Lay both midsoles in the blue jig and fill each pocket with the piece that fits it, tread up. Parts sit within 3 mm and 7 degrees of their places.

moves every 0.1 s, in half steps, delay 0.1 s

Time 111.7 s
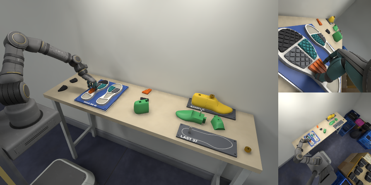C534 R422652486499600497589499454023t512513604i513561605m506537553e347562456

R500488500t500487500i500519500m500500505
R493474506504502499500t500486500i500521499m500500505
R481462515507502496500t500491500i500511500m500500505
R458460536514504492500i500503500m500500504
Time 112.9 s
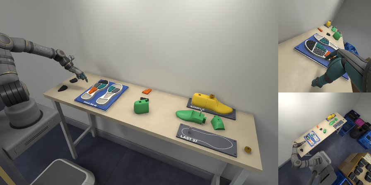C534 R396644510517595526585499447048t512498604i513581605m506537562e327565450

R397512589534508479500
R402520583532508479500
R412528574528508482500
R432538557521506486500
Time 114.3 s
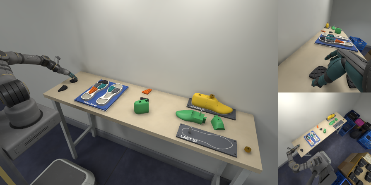C534 R373652530535581547581500441048t512498604i513581605m506537562e315583453

R504542499t500505500
R502536500502500500500t500504500i500496500
R502522500t500504500i500495500
R502512500t500504500
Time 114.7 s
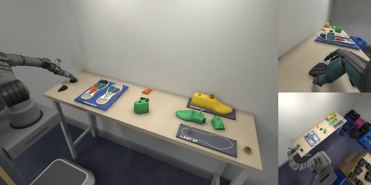C534 R374657530535581548581500441039t512504605i513575605m506537562e315587454

Rt500503500i500495500
Rt500503500i500495500
Rt500503500i500495500
Rt500503500i500495500
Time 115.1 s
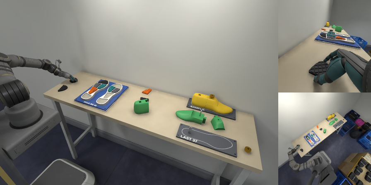C534 R374658530535581548581500441033t512507605i513570605m506537562e315587454

Rt501500500i500499500
Rt500504500i500496500m500500499
Rt501509499i501492499m500500497
Rt500511499i501489499
R502494500m500500497
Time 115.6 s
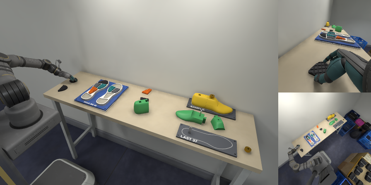C534 R374659530535581548581500441030t513509604i513567605m506537560e315587454

R503476497t500512499i501488498m500500497
R510452489500504500500
R527434470500512500500t501512499m500500497
R549428448500524500500
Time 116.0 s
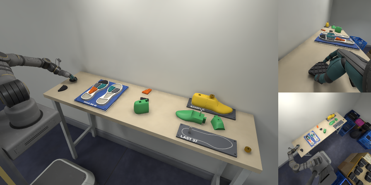C534 R374655530535580548580500440029t512509604i513566605m506537557e315586454

R571438424498534500500
R586454410500542500500m500500498
R594470399500546500500
R597480396500548500500
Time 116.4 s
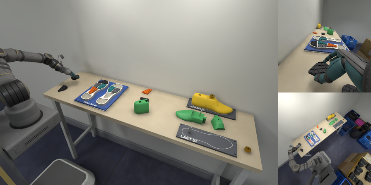C534 R386645517544581540567500426029t512509604i513566605m506537555e316577451

R599486396500548500500m500501498
R601490395498548500500
R601492395498548500500
R601496394498548500500
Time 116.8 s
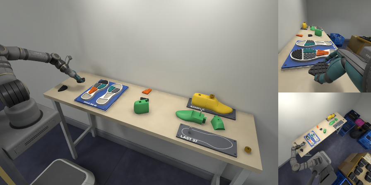C534 R400643502551581529549500413030t512509604i513566605m506538553e319575452

R601498394500550500500
R599498394500550500500
R599500396500548498500
R601500395500548498500
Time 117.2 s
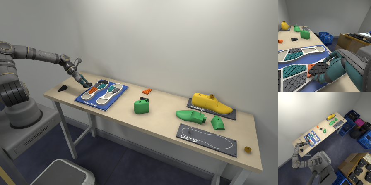C534 R417643484558581513522500402030t512509604i513566605m506538553e327574457

R601504395500548500500
R601506395500548500500
R596512401500546500500
R588516409500542500500
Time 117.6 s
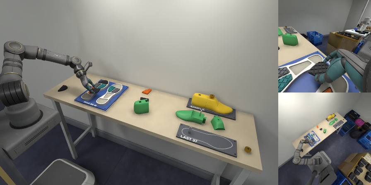C534 R430644469559581500499500400030t512509604i513566605m506538553e335576462

R570526428500532500500
R549532450500522500500
R528528472500512500500
R513518486
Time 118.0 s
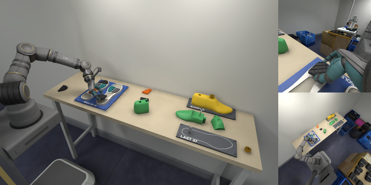C534 R441648458558581489482500402030t512509604i513566605m506538553e347579466

hold
hold
R500500500
hold
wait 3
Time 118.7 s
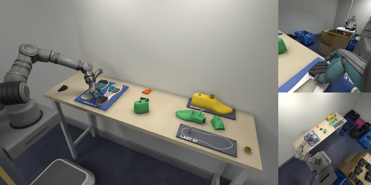C534 R442649457558581489481500402030t512509604i513566605m506538553e349581467

R501504498500502502500
R501510496499502502500
R501516496
R500516498
R500512500
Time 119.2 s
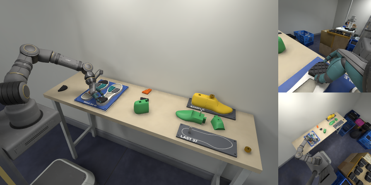C534 R442651456557581488480499402030t512509604i513566605m506538553e350581468

hold
hold
hold
hold
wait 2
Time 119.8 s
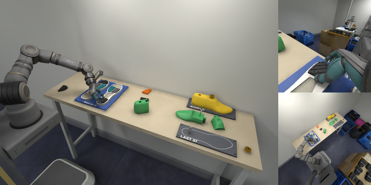C534 R442652457557581487480499402030t513509604i513566605m506538553e350582468

Rt500506500i500495500
R502500500500500498500t500501500i500499500
Rt500499500i500501500
Rt500499500i500502500
Rt500498500i500502500
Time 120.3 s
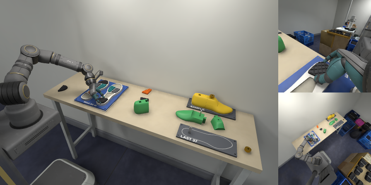C534 R442652457558581487480499402032t512507604i513567605m506538553e350582468

R502498500t500497500i500503500
R500494500t500492500i500509500m500499503
R498486500t500488500i500514500m500498506
R489474507500500502500t500485499i500515500m500498506
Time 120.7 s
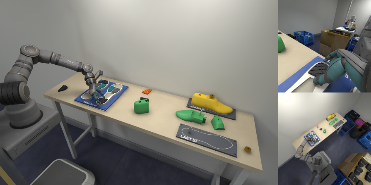C534 R442651457558581487480499402044t512500605i513576606m506537555e350582468

R475462515501498506500i500513498m500499506
R446460532503494514500m500500504
R419466548503490520500
R398476561504486524500
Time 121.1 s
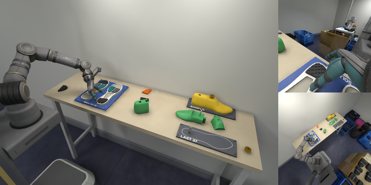C534 R437646459555583489481499402060t512490603i513588604m506536561e347579466

R387484568505486526500m500501501e456452464
R382490570503486528500
R380494570504486530500
R378496573502484531500
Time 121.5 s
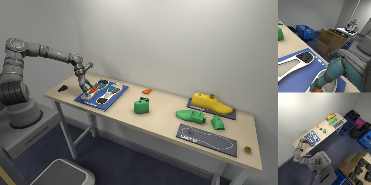C534 R420644470544589495489500401061t512490603i513589604m506537562e340572461

R378498573502484531500
R378500573502486531500
R380500572502486531500
R381502574501486529500
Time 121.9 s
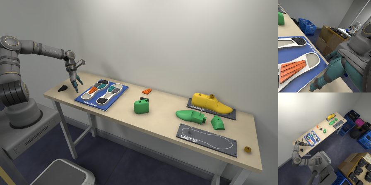C534 R398644483528596499498499400061t512490603i513589604m506537562e335567456

R381504574501484529500
R381508574499484529500
R380510572499486529500
R387516568499486529500
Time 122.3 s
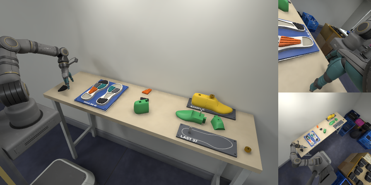C534 R381645493516599500505500400061t512490603i513589604m506537562e334568456

R396524562499488527500
R420532550499490521500
R445538535498494515500
R470530518
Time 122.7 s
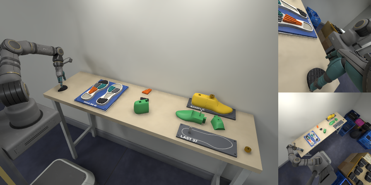C534 R365649502503600500512500401061t512489603i513589604m506537562e333572459

R487518507
hold
hold
hold
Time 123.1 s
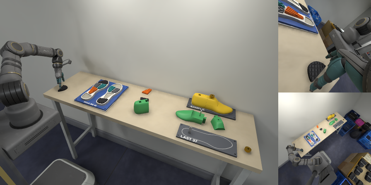C534 R362652504500600499513499401061t512489603i513589604m506537562e334575461

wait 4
R504518499502498501500
R504534499
R504542499
R504534499
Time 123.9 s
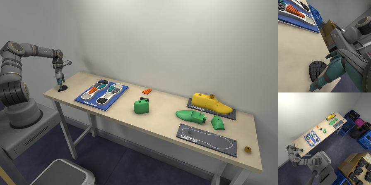C534 R363656504500600500513500401061t512489603i513589604m506537562e333577461

hold
hold
hold
hold
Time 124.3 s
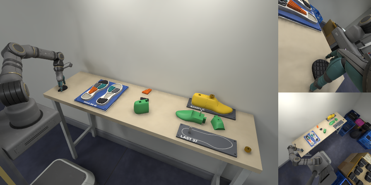C534 R363658504500600500513500401061t512489603i513589604m506537562e334578462

hold
R502500500t500506501i500494501
R502502500t500512502i500487502
Rt500516501i500483501
Rt500513500i500486500
Rt500507500i500495500
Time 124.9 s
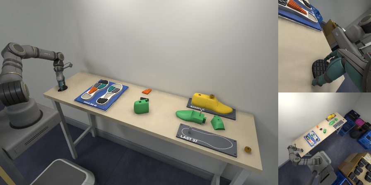C534 R363658504500600500513500401043t512501605i513576605m506537562e334578462

Rt500502501
Rt501505501i501494501m500500497
hold
Rt500508500i500492500
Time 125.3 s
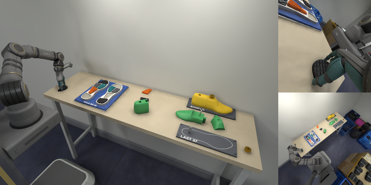C534 R363658504500600500513501401043t513501605i513575605m506537560e334578462

Ri500492500m500500497
R502496500
R504476499500498500500m500500497
R512452499500496500500m500500497
R539432498500488500500
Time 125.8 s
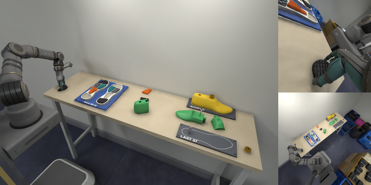C534 R363657504500600501514501401042t512501604i513575605m506537557e334578462

R572428498500478500500
R605438500500468500500
R628452498500460500500
R640468499500456500500
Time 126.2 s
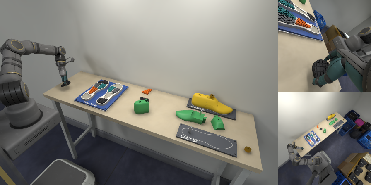C534 R373647504500600501525501403042t512501604i513575605m506537555e336572460

R646478497500452498500
R648486497500452498500
R648490497500452498500
R648492497500452500500
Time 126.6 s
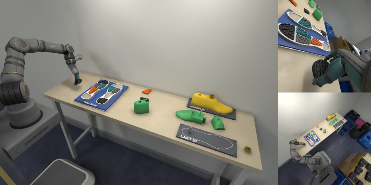C534 R395644503499600500548501412042t512501604i513575605m506537555e342570461

R648494497500452500500e548504510
R648496499500452500500
R648498499500452498500
R648500499501452498500
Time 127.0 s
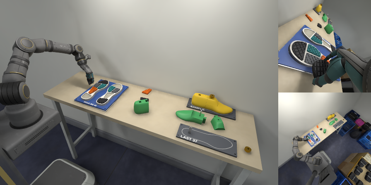C534 R417643503499600500568501427042t512501604i513575605m506537555e350570462

R648502499501452498500
R648504497502452500500
R646506499500454500500
R640510499500456500500
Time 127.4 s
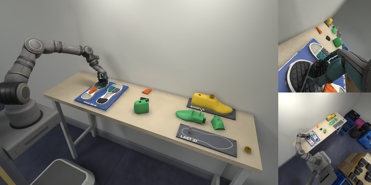C534 R440643503499600500584501446042t512501604i513575605m506537555e360572463

R630516500502458500500
R601528499502466500500
R572534500502476500500
R539530500
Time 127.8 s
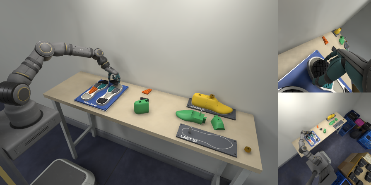C534 R460647503499600499594501466042t512501604i513575605m506537555e375576463

hold
hold
hold
R500500500502500500500
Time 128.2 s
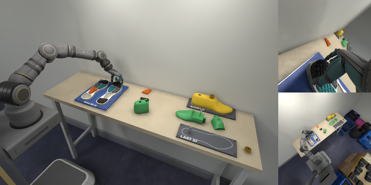C534 R462649503499600499595501469042t512501604i513575605m506537555e377578463

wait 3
R502498500
hold
hold
R501506498498500499500
R501512498495500497500
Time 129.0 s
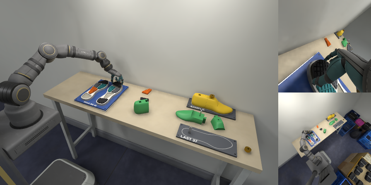C534 R462649503499600500595501469042t512501604i513575605m506537555e377578463

R501516498
R501516498
R500512498
hold
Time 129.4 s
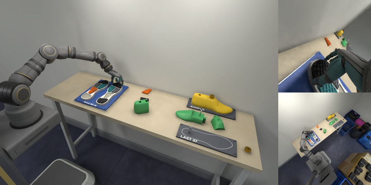C534 R462651502500600498595499469042t512501604i513575605m506537555e377579464

R500502500
hold
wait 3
R500500500502502500500t500504500i500496500
Rt501500500i500500501
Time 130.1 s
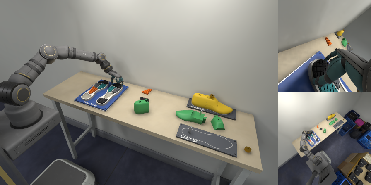C534 R462652502500600498595499469042t512501604i513575605m506537555e377580464

Rt500499500i500501500
R502500500502500500500t500498500i500501500
R501498498t500498500i500502499
R501496498t500497500i500503500
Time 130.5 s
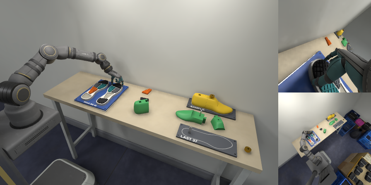C534 R462652503501600499595499468045t512499604i513577605m506537555e377580464

R500492498t500493500i500508500m500500503
R500488500t500495500m500500505
R500480500t500498500
R500470500498500500500m500500504
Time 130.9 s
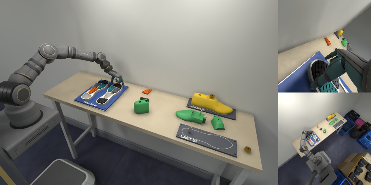C534 R462651502501600499595499468055t512493604i513585605m506537559e377579464

R500462500
R500458500m500500502
R500466500498500500500
hold
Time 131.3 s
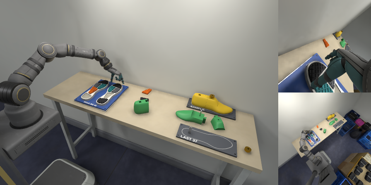C534 R462645502501600498595499468054t512494604i513585605m506537562e376576463

hold
hold
hold
B500499500
B500494500
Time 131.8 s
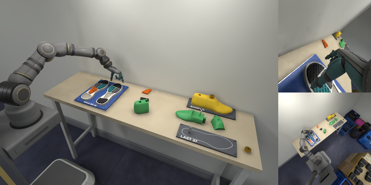C534 R462644502500600498595499468054t512494604i513585605m506537562e376576462

R502500500 B500483500
B500469500
B500456500
B500446500
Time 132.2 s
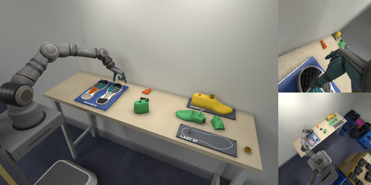C534 R472644498501600498595499468054t512494604i513585605m506537562e386576458

B501438500
B501432500
B501429501
B500429501
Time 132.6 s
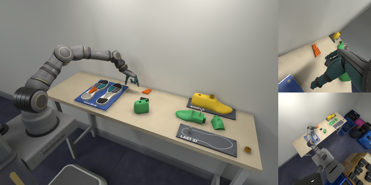C534 R492644489500600498595499468054t512494604i513585605m506537562e403576450

B500433500
B500438500
B500446500
B500456500
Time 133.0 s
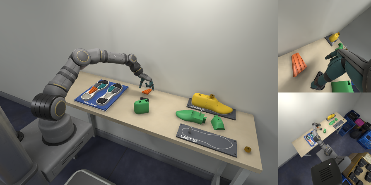C534 R518644476500600498595499468054t512494604i513585605m506537562e432576436

B500468500
B501482500
hold
hold
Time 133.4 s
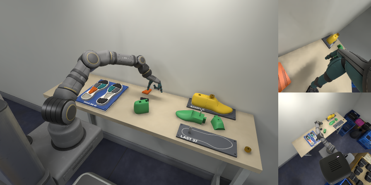C534 R527644473500600498595499468054t512494604i513585605m506537562e440576433

hold
hold
hold
R477500491500490500500t500502500i500497500
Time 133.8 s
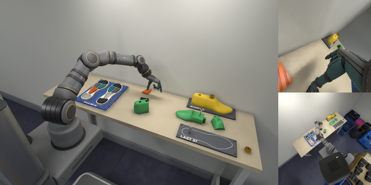C534 R526644473500600498595499468054t512494604i513585605m506537562e440576433

R452502481502478500500t500506501i500495501m500500499
R422510470502466501500t500502500i500498500m500500501
R408522464504460501500t500503500i500498500
R422540469502468501500t500506501i500494501m500500499
